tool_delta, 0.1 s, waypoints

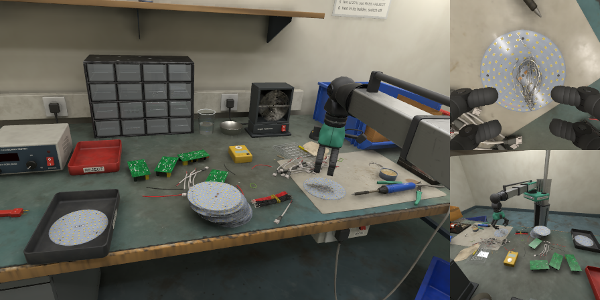R 326 428 783, 0 100 0, -37 0 -93, 48, tips 18 -32 131, 18 32 131, -18 32 131, -18 -32 131. Camera 496, 2 43 90, 100 -5 0

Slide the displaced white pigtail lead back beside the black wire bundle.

R500500501500500500535t500477514i500526515m500526515r500475515
